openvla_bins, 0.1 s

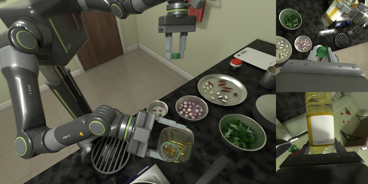R 103 133 390, 96 27 -8, 27 -96 9, 74. L 127 -125 507, 3 92 38, -96 14 -25, 35. Camera 664, -12 -69 -72

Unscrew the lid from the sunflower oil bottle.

127 134 120 141 131 124 149 128 128 128 128 128 128 63
